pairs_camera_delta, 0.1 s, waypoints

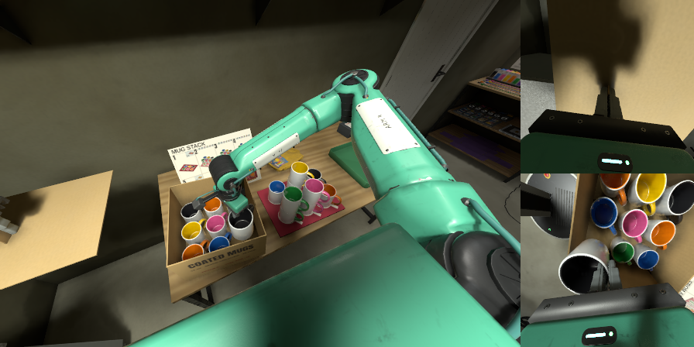R -91 134 597, -2 65 76, -71 -54 45, 7. L -663 148 457, 0 67 74, 92 -29 27, 2. Base. Head -22 48. Camera 799, 0 -67 -75

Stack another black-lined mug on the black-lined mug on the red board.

R: position x=+6 y=-31 z=-28 rotation rx=-0.7 ry=+0.3 rz=-0.2 grip=-7 | L: position x=+0 y=+0 z=+0 rotation rx=+0.1 ry=+0.1 rz=+0.5 grip=-2 | base forward=+0 left=+0 turn_left=+0.1 | head pan=+0.2 tilt=+0.0
